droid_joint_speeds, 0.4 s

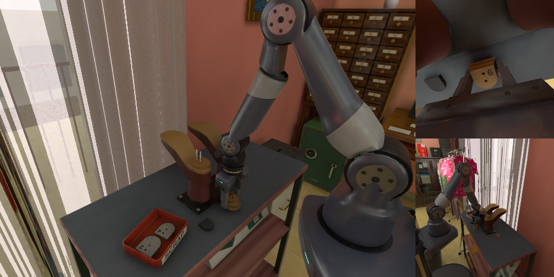R joints 24 46 112 -1 22 10, 371 -140 23, 0 0 -100, -55 -83 0, 49. Torso joints 538. Camera 351 488 570, 14 -88 -45, -98 -17 3

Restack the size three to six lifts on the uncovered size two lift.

[0.00, -0.36, 0.02, 0.01, 0.34, -0.01, 0.64, 0.000]
